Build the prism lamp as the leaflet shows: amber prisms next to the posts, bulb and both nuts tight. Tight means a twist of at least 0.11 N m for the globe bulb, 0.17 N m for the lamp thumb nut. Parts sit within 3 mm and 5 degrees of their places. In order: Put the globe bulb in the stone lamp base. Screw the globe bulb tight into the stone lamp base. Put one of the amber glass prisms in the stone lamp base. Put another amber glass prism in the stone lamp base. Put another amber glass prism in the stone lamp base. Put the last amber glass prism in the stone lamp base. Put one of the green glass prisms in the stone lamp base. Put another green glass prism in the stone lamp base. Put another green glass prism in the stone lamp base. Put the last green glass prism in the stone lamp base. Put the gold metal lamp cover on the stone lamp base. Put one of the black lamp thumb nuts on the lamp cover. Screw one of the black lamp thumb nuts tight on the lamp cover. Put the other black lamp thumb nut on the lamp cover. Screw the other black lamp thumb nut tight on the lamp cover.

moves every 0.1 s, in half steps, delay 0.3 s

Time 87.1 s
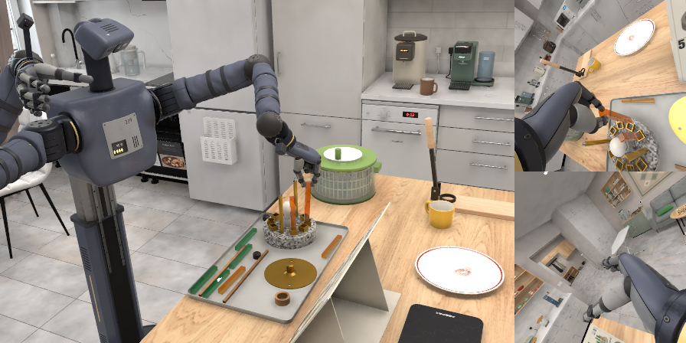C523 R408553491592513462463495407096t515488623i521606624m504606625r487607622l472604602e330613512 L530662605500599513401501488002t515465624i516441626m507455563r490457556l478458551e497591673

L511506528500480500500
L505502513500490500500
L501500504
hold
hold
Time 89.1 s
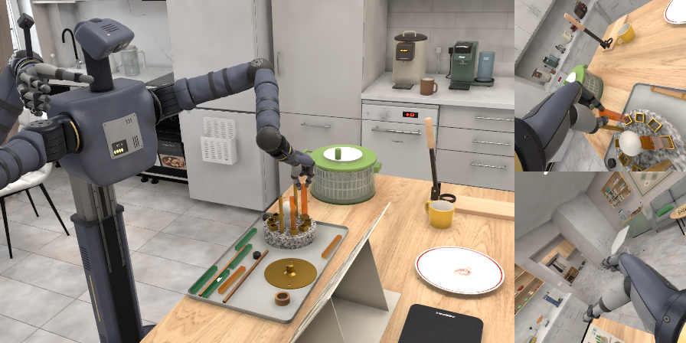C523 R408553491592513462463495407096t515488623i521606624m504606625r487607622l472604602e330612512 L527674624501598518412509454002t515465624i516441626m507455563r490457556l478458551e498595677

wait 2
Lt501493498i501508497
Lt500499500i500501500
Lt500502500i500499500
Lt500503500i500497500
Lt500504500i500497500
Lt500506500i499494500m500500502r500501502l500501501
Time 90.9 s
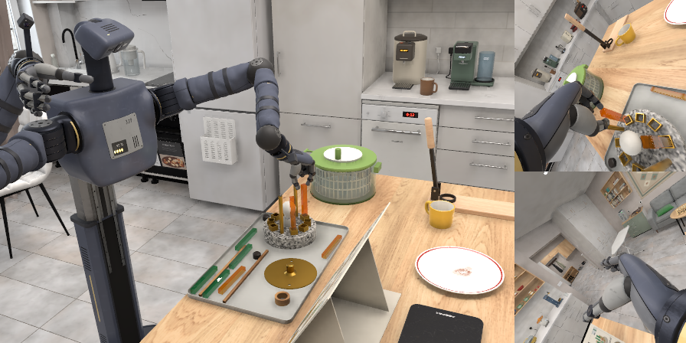C523 R408553491592513462463495407096t515488623i521606624m504606625r487607622l472604602e330613512 L527670624501598517411509454010t515471625i515435625m506457573r490460565l479462558e498593678

L547536418512558505500
L522564422514560505500e505550455
L499582430513558503500
L486594437511556501500
L481594443510554499500
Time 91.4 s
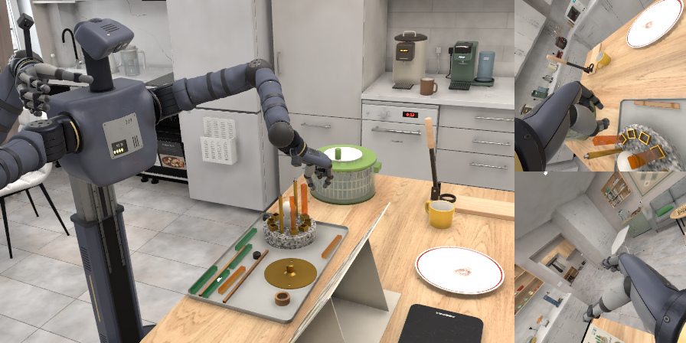C523 R408553491592513462462495407096t515488623i521606624m504606625r487607622l472604602e330613512 L539669608503597525401506490011t515471625i515435625m506456574r490460566l478461559e498595668

L478590446510550499500
L480574453508540500500
L486556469506530500500e498542484
L492532484502518501500e499530496
L497514495
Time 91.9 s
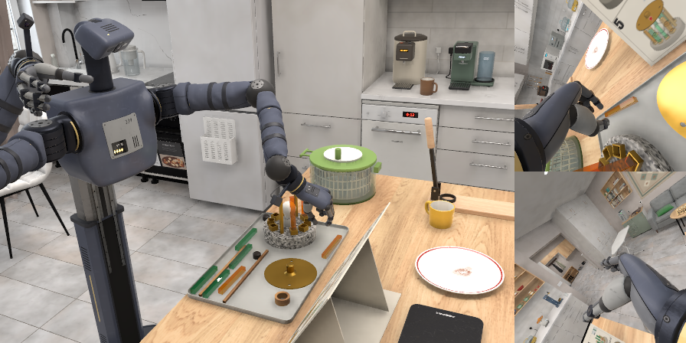C523 R408553492592513462463495407096t515488623i521606624m504606625r487607622l472604602e330612512 L537692592515594532408502539011t515471625i515435625m506456574r490460566l478461559e498609657

L500504498500502500500
hold
hold
hold
L500498502
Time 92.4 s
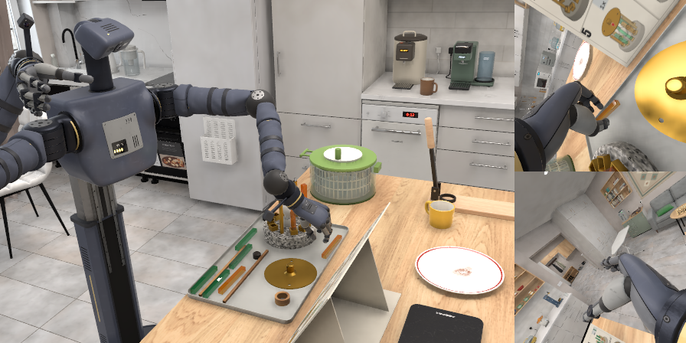C523 R408553492592513462463495407096t515488623i521606624m504606625r487607622l472604602e330612512 L535700587519593532415500552011t515471625i515435625m506456574r490460566l478461559e497615655

hold
hold
hold
L503518487
L506536476500502500500
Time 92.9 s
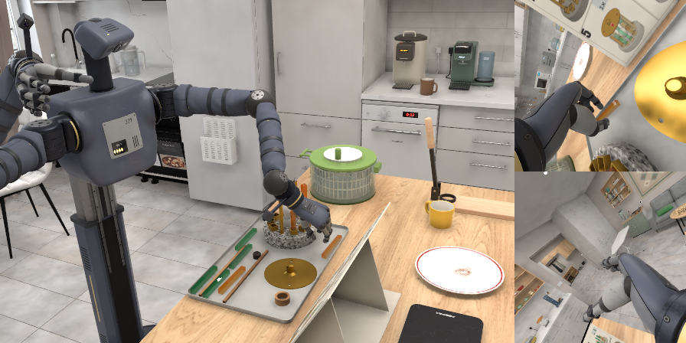C523 R408553491592513462463495407096t515488623i521606624m504606625r487607622l472604602e330612512 L535700587519593532415500552011t515471625i515435625m506456574r490460566l478461559e497615655

L507542478
L506536484
L503528495498502499500
L499518502
L497510505500504500500
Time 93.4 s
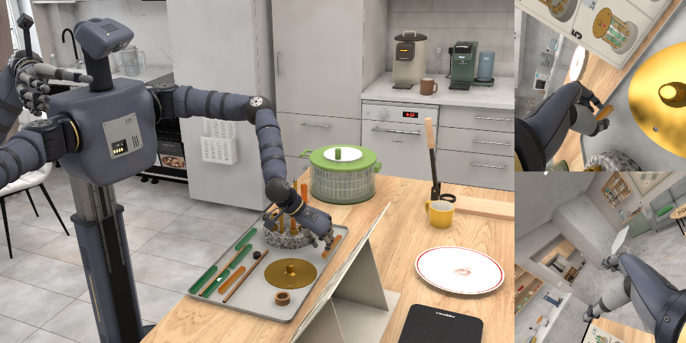C523 R408553491592513462463495407096t515488623i521606624m504606625r487607622l472604602e330612512 L536706583519593532415499553011t515471625i515435625m506456574r490460566l478461559e495620650

L497504503500504500500
L497504503500504500500
L497504503
L499502502500502500500
hold
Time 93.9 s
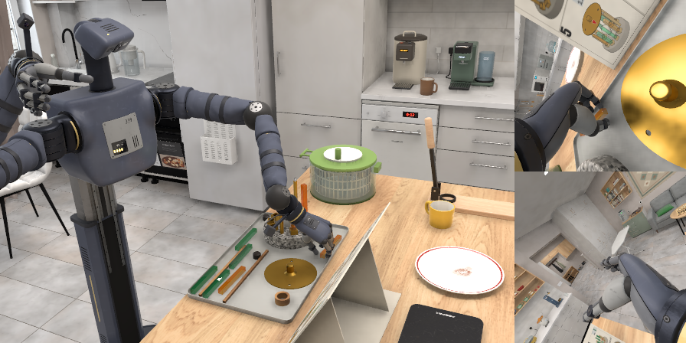C523 R408553492592513462463495407096t515488623i521606624m504606625r487607622l472604602e330612512 L536710583521593531416500555011t515471625i515435625m506456574r490460566l478461559e495623650

Lt501501500
hold
Lt501496500i501504500
hold
Li500505500
Lt500496500i500505500
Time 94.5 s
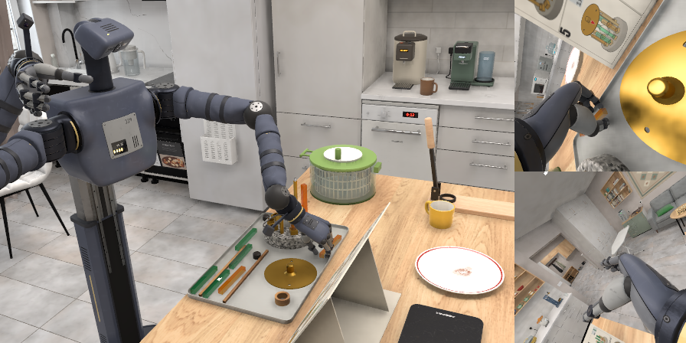C523 R408553491592513462463495407096t515488623i521606624m504606625r487607622l472604602e330612512 L536710583521593531417500556010t515471624i515435625m506456574r490460566l478461559e495623651

Lt500496500i500505500
Lt500498500i500501500
Lt501497498i501505498m500500499r500500499
Lt501496498i501506498m500500497r500500497l501499498
L500500500t500494498i501508498
L498482500t500494499i501506499m500500497r500500497l501499497
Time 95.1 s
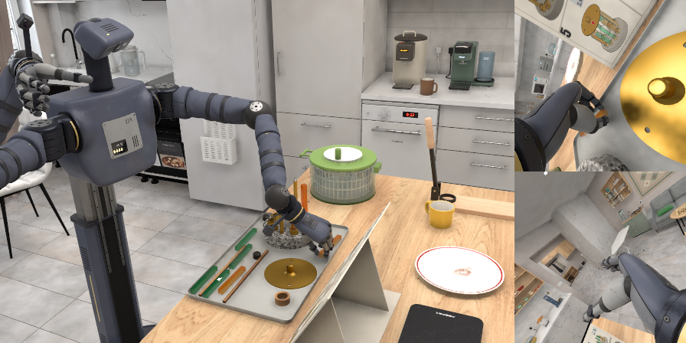C523 R408553491592513462463495407096t515488623i521606624m504606625r487607622l472604602e330612512 L536710583521593531417500556004t515466625i515439626m506456574r490460566l478461559e495623651

L498462500499500502500t500495499m500500497r500500497e506472509
L502442500497500503500m500500497r500499498l500500498e508456515
L500434502495500503500
L500428502495500503500r500499499
L500426502495500503500
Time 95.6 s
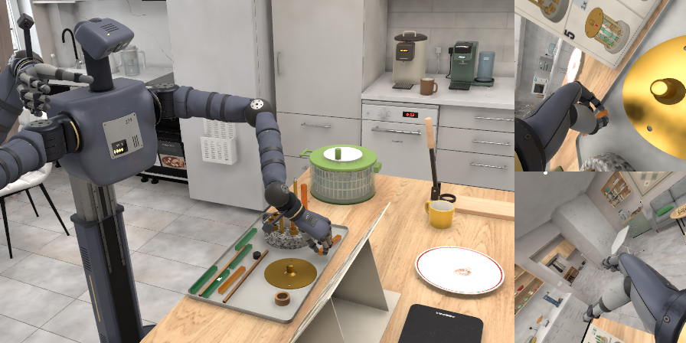C523 R408553491592513462463495407096t515488623i521606624m504606625r487607622l472604602e330612512 L536707583521593530417500556003t515466624i516440626m506456571r490460562l479460556e496620652

L501426504493500506500
L498428507491500506500
L487432516e503456538
L478434526
L475436531
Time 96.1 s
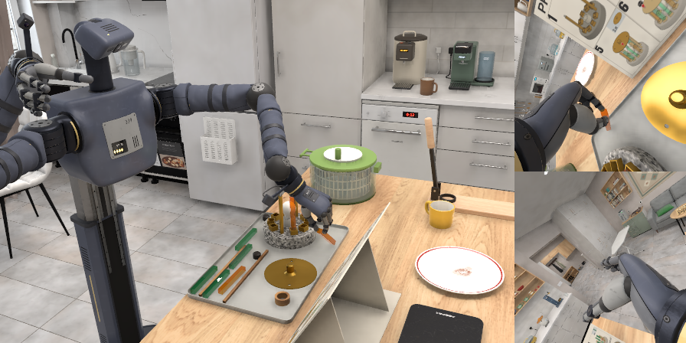C523 R408553491592513462463495407096t515488623i521606624m504606625r487607622l472604602e330613512 L536688583517595525417500556003t515466624i516440626m506456569r490459561l479460555e498609659

L474438529
L479450524
L486466518
L492484510
Lt502494499m500500499l500499500
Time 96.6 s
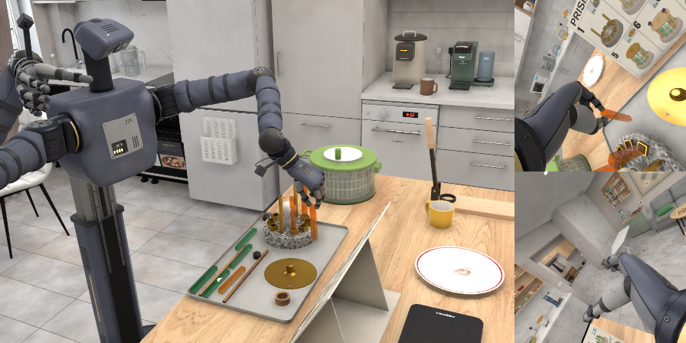C523 R408553491592513462463495407096t515488623i521606624m504606625r487607622l472604602e330613512 L531671589516596523417501556003t515466624i516441626m506456569r490459561l479460555e499599670

hold
Ll500499499
L500498500m500500499r500500499
hold
hold
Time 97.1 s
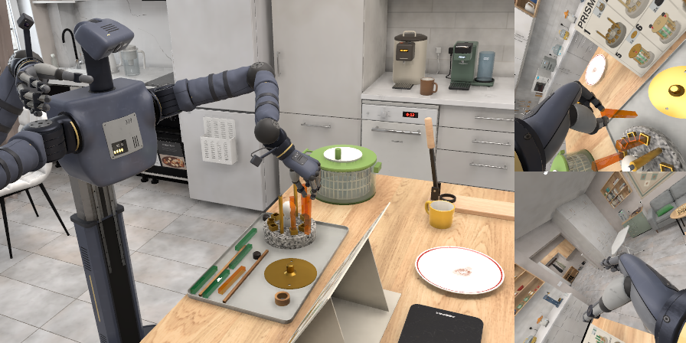C523 R408553491592513462463495407096t515488623i521606624m504606625r487607622l472604602e330613512 L529666592516596523417500556003t516467625i516441626m506456568r490459561l478460555e499597673

L500500500
L502500501t500492498i500506498
L517498508498504500500i501506498m500500499r500499499
L536496520498508500500i501507498l500500499e501498529
L560494532499514502500m500500498e502500539
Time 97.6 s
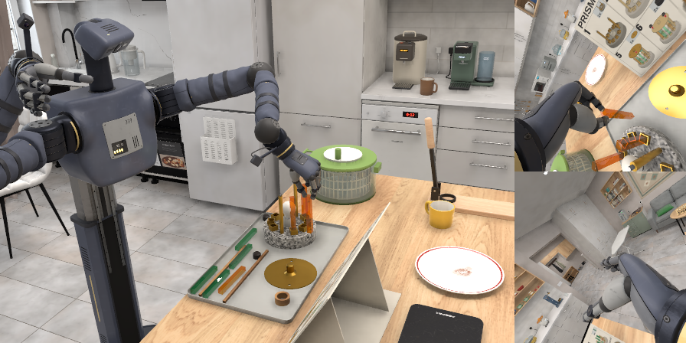C523 R408553491592513462463495407096t515488623i521606624m504606625r487607622l472604602e330613512 L529666592516596523417500556003t516467625i516441626m506456568r490459560l478459554e499597673

L576492541500520502500r499500499e502506547
L585490549498524500500e501510553
L584490555498526500500
L571490571498526500500
L551492586498528500500
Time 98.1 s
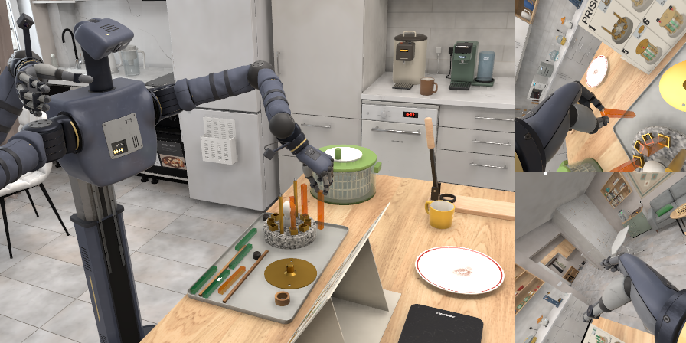C523 R408553491592513462463495407096t515488623i521606624m504606625r487607622l472604602e330612512 L540665598517596521423499564003t515466625i516440626m506455566r490458559l478459553e499598681

L525494599498528500500
L499496601498528500500
L471498598500528500500e464516604
L451500591500528500500e456514602
L429500570500528502500
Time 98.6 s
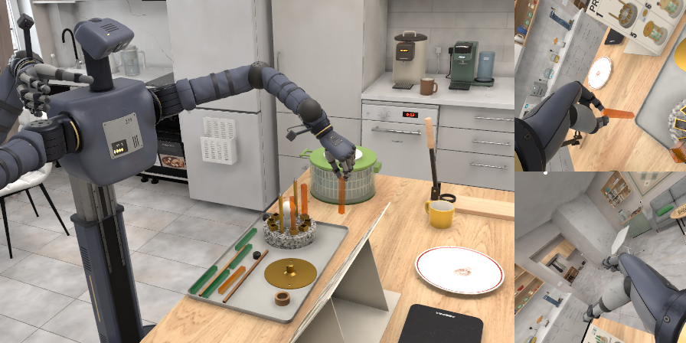C523 R408553491592513462463495407096t515488623i521606624m504606625r487607622l472604602e330612512 L557663617520597515441500581003t515466625i516440626m506455566r490458558l478459553e497602701

L413500549501528504500
L403498524501526504500
L397500508500526502500
L402500496500524502500
L412500493500520502500
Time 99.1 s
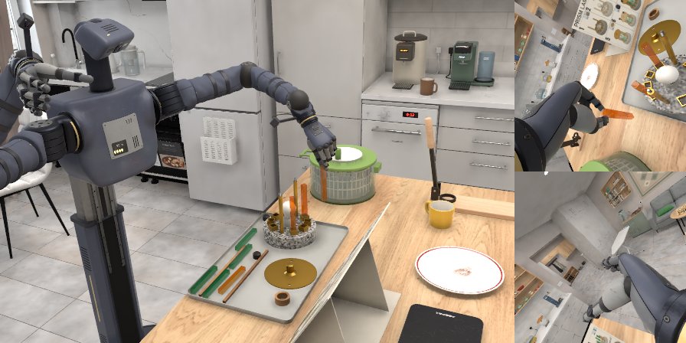C523 R408553492592513462463495407096t515488623i521606624m504606625r487607622l472604602e330613512 L542663638523597508464500593003t515466625i516440626m506456566r490458558l478459553e486607726

L433500494501514504500
L456500497500510502500
L479500499
L494500500
L500500500500500502500
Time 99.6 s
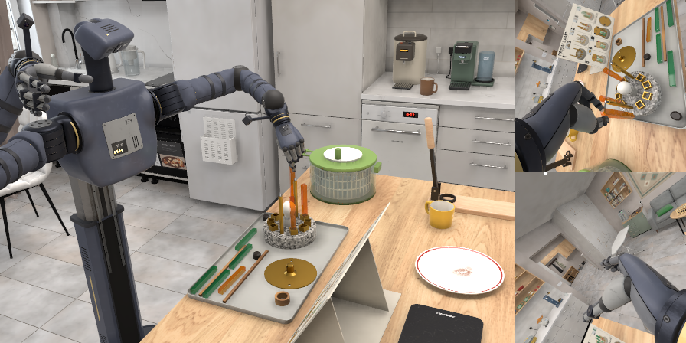C523 R408553491592513462463495407096t515488623i521606624m504606625r487607622l472604602e330613512 L519663639523597504483500599003t515466625i516440626m506456566r490458558l478459553e479612735

hold
hold
L492506485
L486516470498498499500
L487522464
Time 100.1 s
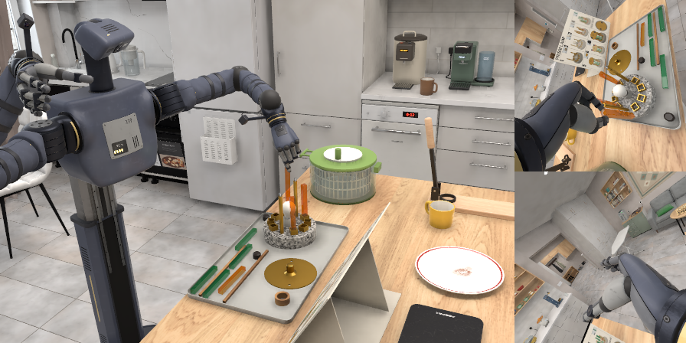C523 R408553492592513462463495407096t515488623i521606624m504606625r487607622l472604602e330613512 L516663638523597504485500599003t515466625i516440626m506456566r490458558l478459553e478612736

L488522470500498498500
L494520483
L497518495
L498516500
L499518502
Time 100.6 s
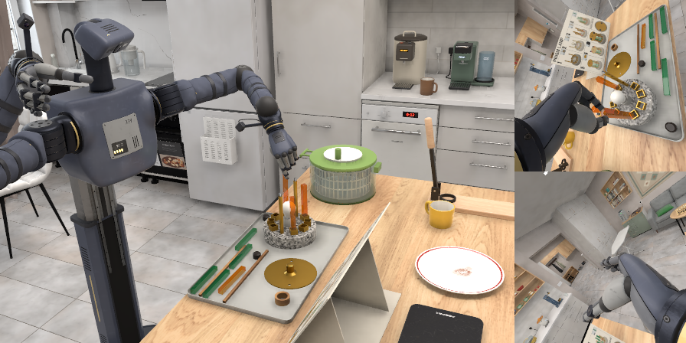C523 R408553491592513462463495407096t515488623i521606624m504606625r487607622l472604602e330613512 L514667632524597503484501599003t515466625i516440626m506456566r490458558l478459553e482611732

L500520500
L500518500
L500510500
hold
L500508502
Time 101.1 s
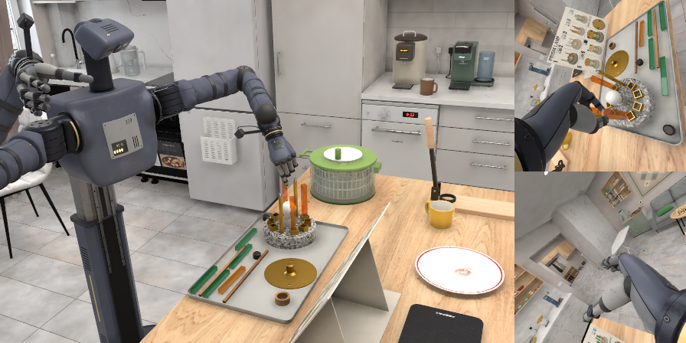C523 R408553492592513462463495407096t515488623i521606624m504606625r487607622l472604602e330613512 L513672631524597503484501599003t515466625i516440626m506456566r490458558l478459553e483611731

hold
hold
hold
Lt502495498i501505498
Lt500498500i500502500
Lt500501500i500499500
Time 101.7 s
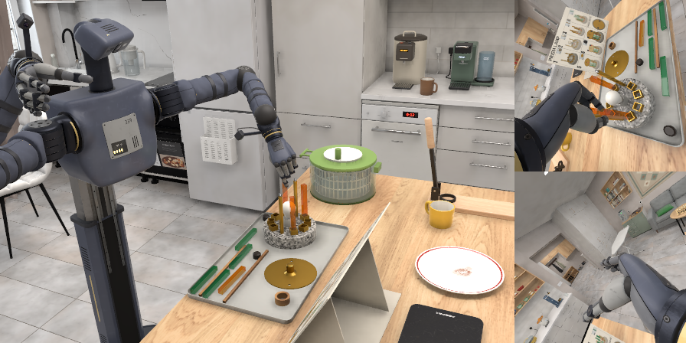C523 R408553492592513462463495407096t515488623i521606624m504606625r487607622l472604602e330613512 L513673631524597503484501599003t514466625i516440626m506456566r490458558l478459553e483612730

Lt500502500i500498500
Lt500503500i500497500
Lt500504500i499495500
Lm500501503r500501503l500500502
Lt501502500i500498500m500501504r501502503
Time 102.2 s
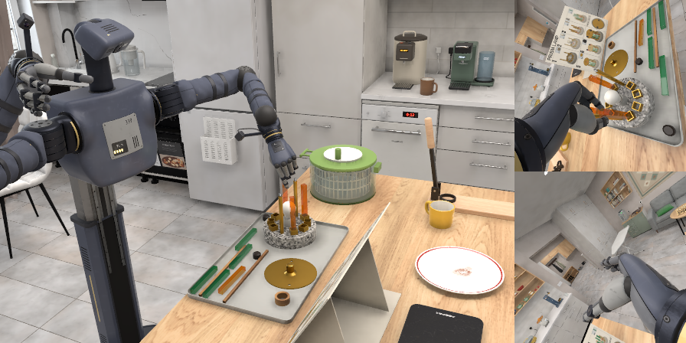C523 R408553492592513462463495407096t515488623i521606624m504606625r487607622l472604602e330613512 L513674631524597503484501599006t514468625i516439626m506456566r490458558l478459553e483612730

Lm500500503r501502504l501502503
Lm500500502r500501503l501502503
L500496500m500500502r500500502l501501504
L500480500m500500502r500500502
L497462497499498502500m500500502r500500502e497488503
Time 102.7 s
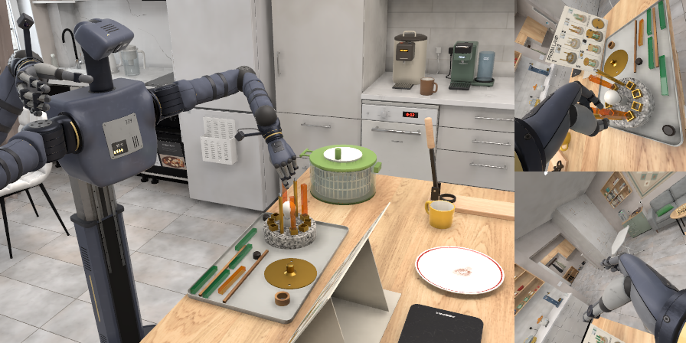C523 R408553492592513462463495407096t515488623i521606624m504606625r487607622l472604602e330613512 L513674631524597503484501599011t515471625i515434626m506456569r490460562l478460556e483612730

L481460474497492505500m500500502l500500501
L461468450497486511500m500500502
L445482429496480516500m500500502r500499501
L440494418494474518500m500500502
L435500415492472518500e542472415
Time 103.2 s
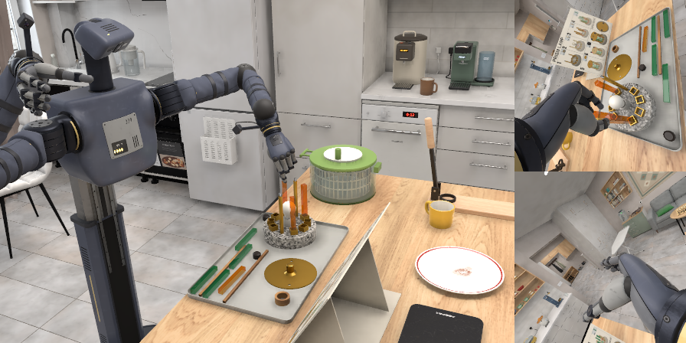C523 R408553492592513462463495407096t515488623i521606624m504606625r487607622l472604602e330613512 L509666626520598503478502598010t515471625i516435626m507457572r490461565l479461559e485608727

L435500415492474518500
L437504415492474518500
L441512412490472519500
L450524409488472517500e525506395
L459534409488472517500e519516396
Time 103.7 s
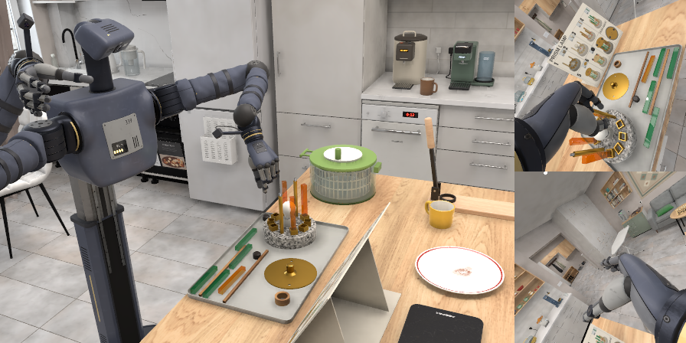C523 R408553491592513462463495407096t515488623i521606624m504606625r487607622l472604602e330613512 L493666606504600500458502591010t515471625i516435626m507457574r490460566l479461560e494603709

L467544411486472518500e512532402
L476554413485472516500
L481558416485472514500
L483560416485474512500
L485562415485474512500
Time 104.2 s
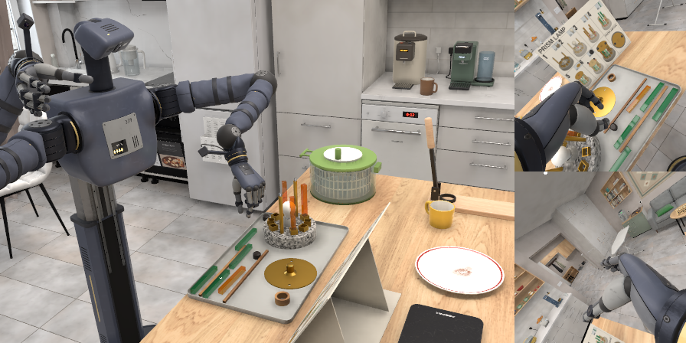C523 R408553491592513462463495407096t515488623i521606624m504606625r487607622l472604602e330612512 L481674582489599489436502577010t515471625i516435626m507457574r490460566l479461560e500606682

L485562417485474512500e481564424
L484558421485474512500e476558430
L486552429486476512500
L491540447490482509500
L496526466493488506500
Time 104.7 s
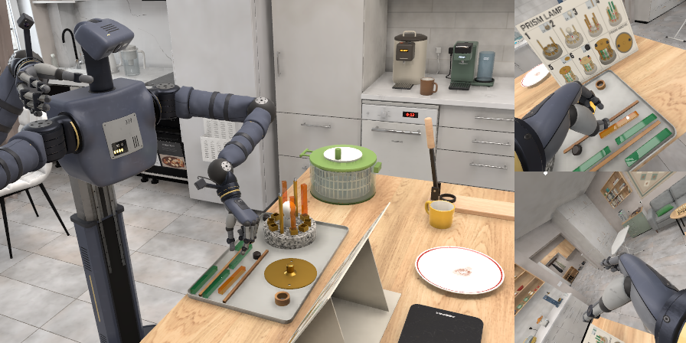C523 R408553491592513462463495407096t515488623i521606624m504606625r487607622l472604602e330613512 L476690558482595473419501559010t515471625i516435626m507457574r490460566l479461560e498623659

L500512485
L501504498
hold
hold
hold
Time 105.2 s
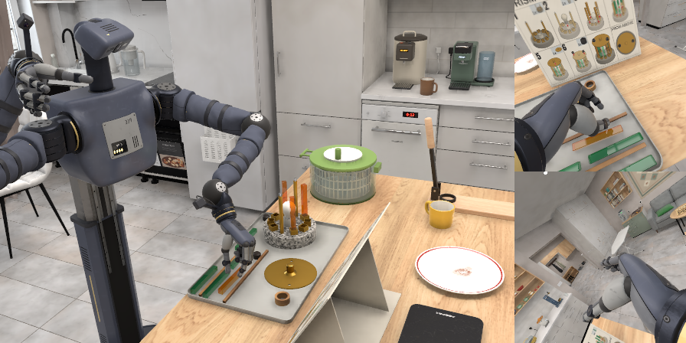C523 R408553491592513462463495407096t515488623i521606624m504606625r487607622l472604602e330612512 L474698547480591465413499549010t515471625i516435626m507457574r490460566l479461560e493633649

L488510501
L475522500
L463532499
L460538498500500498500e485524481
L468536496
L482530494
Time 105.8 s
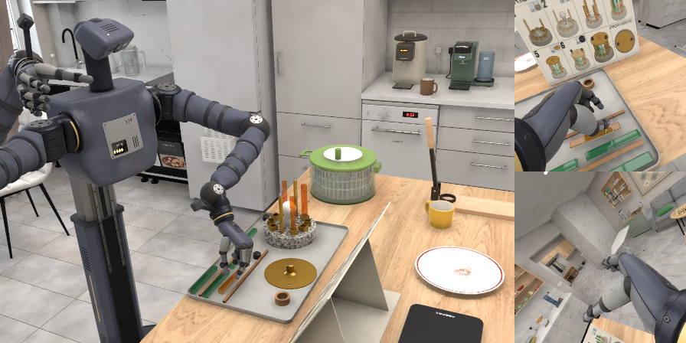C523 R408553491592513462463495407096t515488623i521606624m504606625r487607622l472604602e330613512 L471700547480591465413500549010t515471625i516435626m507457574r490460566l479461560e492635648

L493526496
L498520499
L498512500
hold
Li499500499
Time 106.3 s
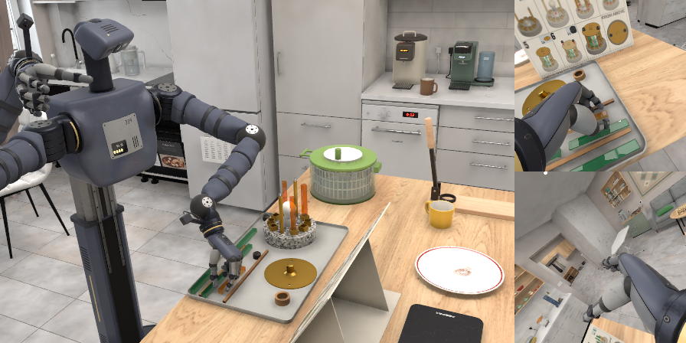C523 R408553491592513462463495407096t515488623i521606624m504606625r487607622l472604602e330613512 L465709546480591465413500549010t515471625i516435626m507457574r490460566l479461560e488641644

hold
L500500500t499497500i500506500
Lt499496500i500504500
Lt500496500i501504500
Lt500495500i501506500
Lt501497499i501505499
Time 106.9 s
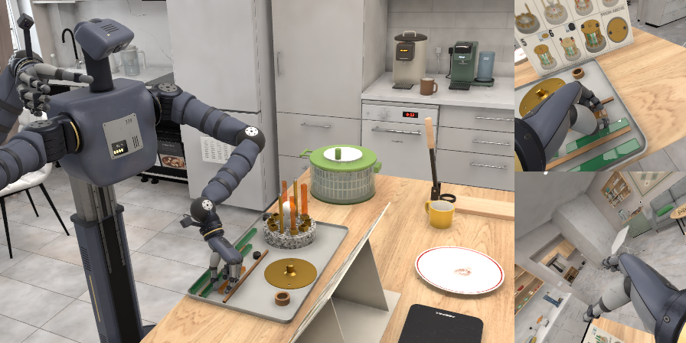C523 R408553491592513462463495407096t515488623i521606624m504606625r487607622l472604602e330613512 L465710546480591465413500549006t515469624i515438626m507457574r490460566l479461560e488642644

Lt501496498i501506498m500500497r500500497l500500498
L500498500l501500497
L500486500505500497500m500500497r500500497
L500472502511500493500t500495499i500504499m500500497r500500497l501499497
L500462502515500492500e500460475
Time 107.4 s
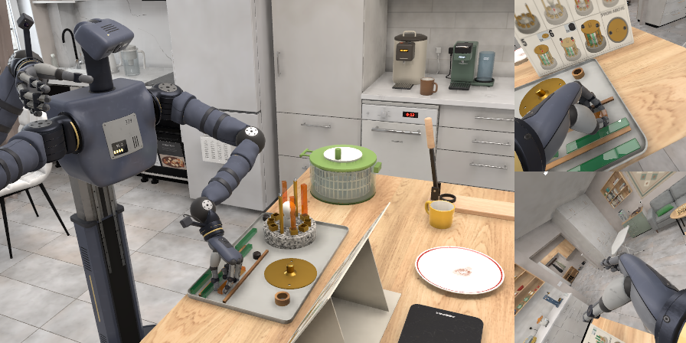C523 R408553491592513462463495407096t515488623i521606624m504606625r487607622l472604602e330613512 L465710546480591465413500549003t515467624i516441625m507457573r490460565l478461559e488642644

L500458502518500491500
L501454504520500489500m500500498r500499498l500499499
L501456506522500488500
L504456509522500488500
L507456511522500488500
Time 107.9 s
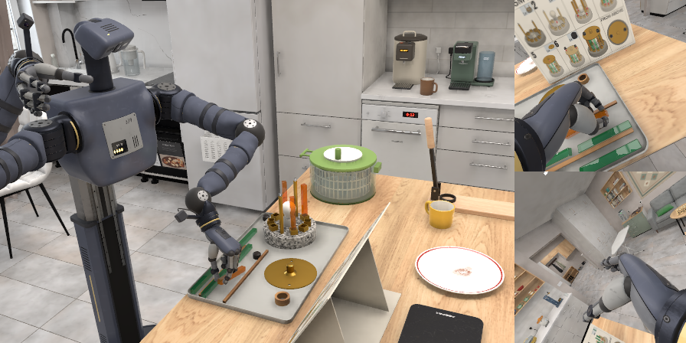C523 R408553491592513462463495407096t515488623i521606624m504606625r487607622l472604602e330612512 L465702547487596476413500549003t515467624i516441625m507456569r490460561l479460555e488634640

L505458511522500488500e492458477
L507462513524500488500e490456476
L508466515524500488500
L508472515524500488500
L508478516522500488500
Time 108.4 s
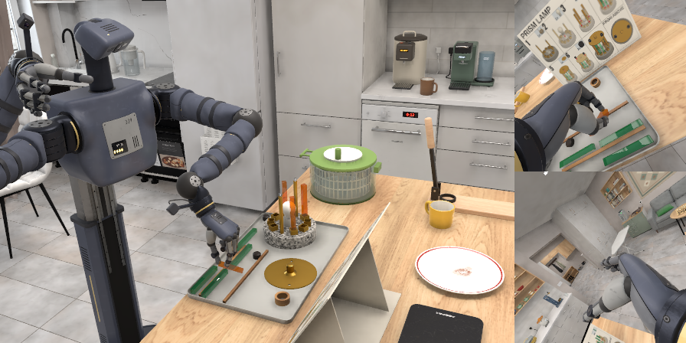C523 R408553492592513462463495407096t515488623i521606624m504606625r487607622l472604602e330613512 L467691551498600495413500549003t515467624i516441625m507456568r490459560l479459554e486624634

L511482518521500486500
L509484518522500488500
L507482519520500489500
L501464520513500493500
L493446520507500496500e504460507
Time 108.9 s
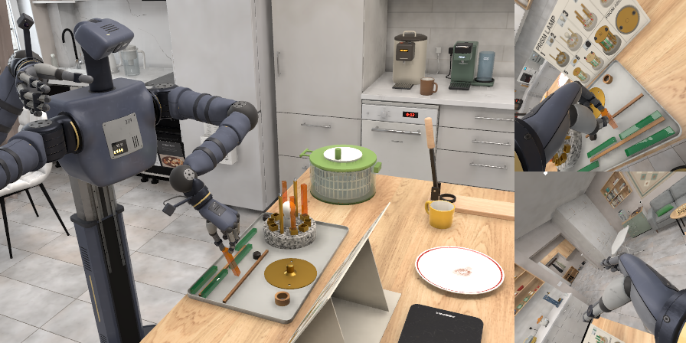C523 R408553491592513462463495407096t515488623i521606624m504606625r487607622l472604602e330613512 L470684556509598515413500549003t515467624i516441625m507456568r490459560l479459554e483616629

L492446518
L493462514
L496480507
hold
hold
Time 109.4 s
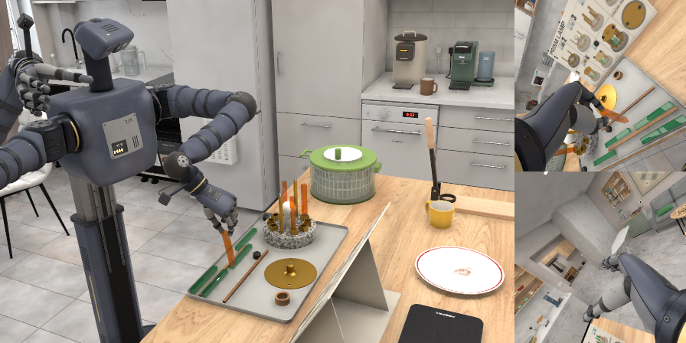C523 R408553492592513462463495407096t515488623i521606624m504606625r487607622l472604602e330613512 L469674561514596524413500549003t515467624i516441625m507456568r490459560l479459554e483609628

L500500500
hold
hold
L506496517498492499500t501494498i501506498m500500499
L515492535494482500500t501493498l500500499
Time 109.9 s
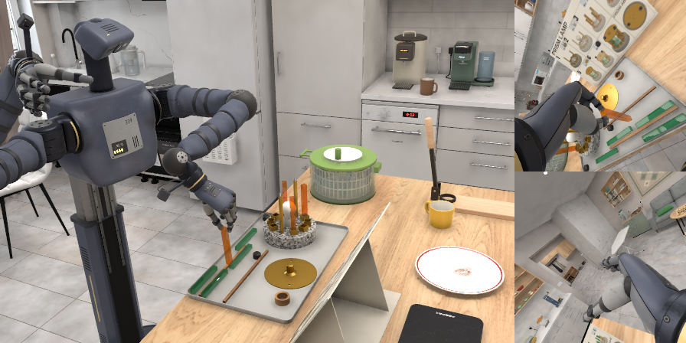C523 R408553491592513462463495407096t515488623i521606624m504606625r487607622l472604602e330613512 L469672561513596524413500549003t515467624i516441626m507456568r490459560l479459554e483608629

L527488557490470501500m500499498r499499499
L533488574487460499500e531490550
L538486585485454500500l500500499e528466555
L539484587485454500500e520442555
L537482588485452500500e515430558
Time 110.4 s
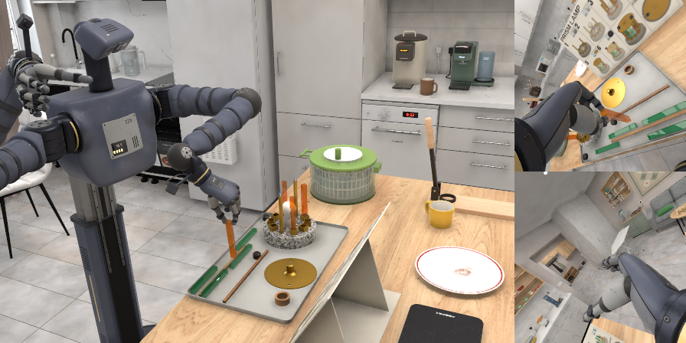C523 R408553491592513462463495407096t515488623i521606624m504606625r487607622l472604602e330613512 L473671570510597520406503534003t515467624i516441625m507456566r490458559l478459554e487608634

L536482586485452500500e508432558
L539482587487452499500e512452565
L539484587487452499500e519480574
L536486584487454499500e519494574
L532486577487460499500
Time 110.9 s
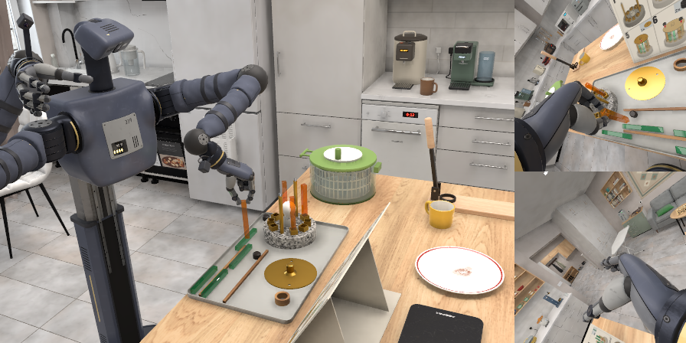C523 R408553491592513462463495407096t515488623i521606624m504606625r487607622l472604602e330613512 L482666592505600509401505491004t515467624i516441625m507455566r490458559l478459553e492594650

L522488556491470498500
L515492535494480500500
L506496517498490500500
hold
L500500500
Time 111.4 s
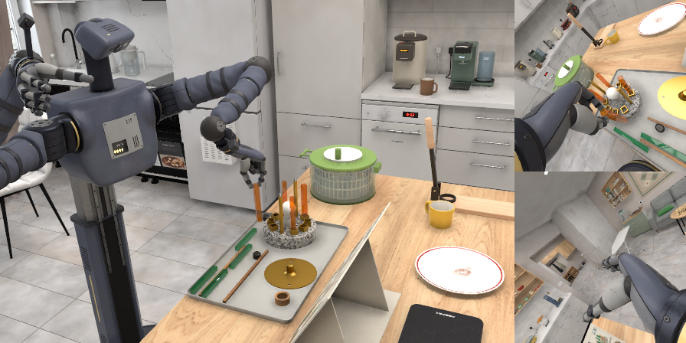C523 R408553492592513462463495407096t515488623i521606624m504606625r487607622l472604602e330613512 L490663611504600499410503457004t515467624i516441625m507455566r490458559l478459553e497591668

hold
hold
L516506500504500501500
L532510498506498500500
L540514496507498502500
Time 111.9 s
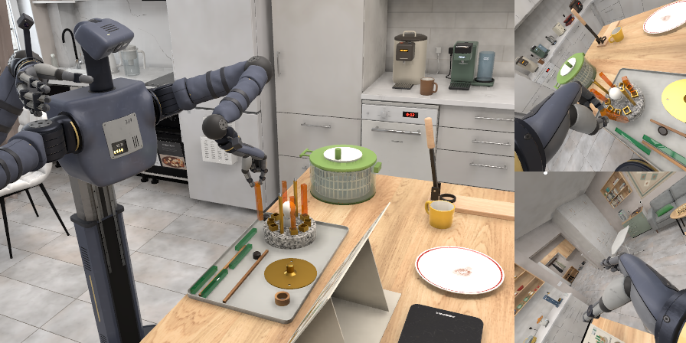C523 R408553491592513462463495407096t515488623i521606624m504606625r487607622l472604602e330613512 L491663612504600499411503454004t515467624i516441625m507455566r490458559l478459553e497592671

L542514496507500502500
L534516497506500500500
L523518500504500501500
L510516499
L502514500
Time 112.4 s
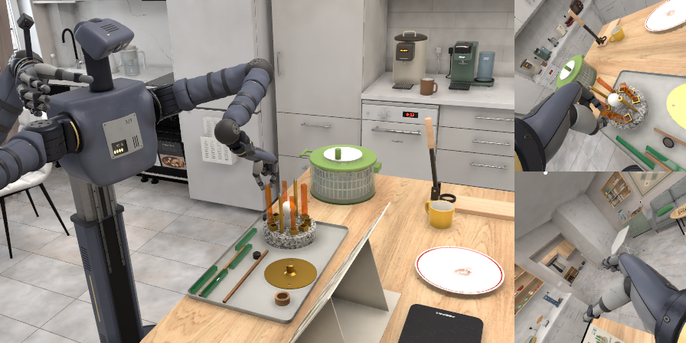C523 R408553491592513462463495407096t515488623i521606624m504606625r487607622l472604602e330613512 L500666612502600505411504454004t515467624i516441625m507455566r490458559l478459553e498594671

L500514500
L498516500
L500518500
L500518500e501504496
L500510500e499498496
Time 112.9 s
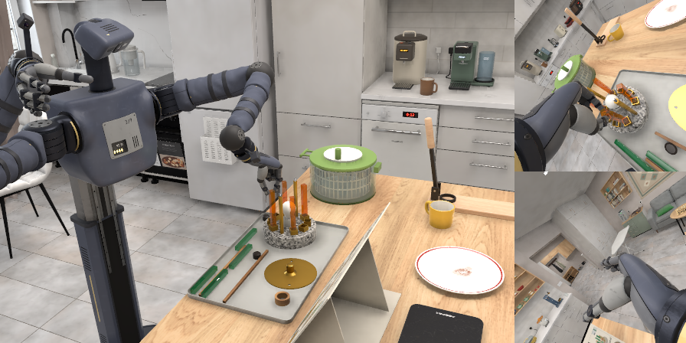C523 R408553491592513462463495407096t515488623i521606624m504606625r487607622l472604602e330613512 L502671612501600506411504454004t515467624i516441625m507455566r490458559l478459553e498596670

hold
hold
hold
Lt501495499i501505499r500500499
Lt500498500i500502500r500500499
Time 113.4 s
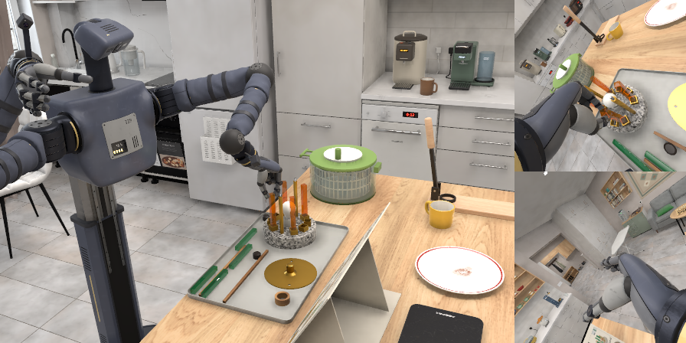C523 R408553491592513462463495407096t515488623i521606624m504606625r487607622l472604602e330613512 L502673612502600506411504454003t515466624i516441625m507455566r490458559l478459553e498597669

Lt500501500i500499500r500500501
Lt500502500i500498500r500500501
L500504500t500503500i500497500
hold
Li499497500m500500501l500500501
Lt500501500m500502503r500500502l500501503
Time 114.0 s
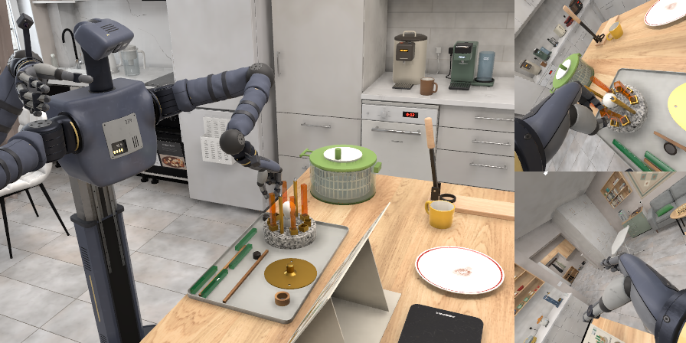C523 R408553491592513462463495407096t515488623i521606624m504606625r487607622l472604602e330613512 L502673612502600506411504454005t515468624i516439626m507455566r490458559l478459553e498597669

Lm500501505l500501504
Lt500501500m499499504l500500503
L500496500m499499504r500500502l500500503
L500480500l501500502
L497462497498502500500m500500502r500500502
